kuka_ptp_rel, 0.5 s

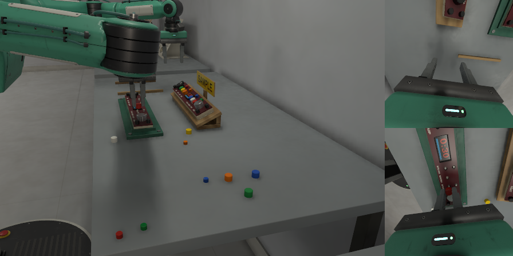R joints 82 29 -90 114 -99 89 -4, 477 -55 880, 0 1 -100, 100 0 0, 17. L joints 85 45 -82 83 86 -94 -56, 677 311 944, 0 0 -100, -100 7 0, 60. Torso joints 592. Base. Camera 374 -1029 1179, 26 89 -37, 96 -28 0

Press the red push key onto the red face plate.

R: PTP_REL {A1 -1.53, A2 -0.05, A3 -1.13, A4 -0.50, A5 -1.98, A6 -1.20, A7 -0.23}
R: GRIP(7.7)
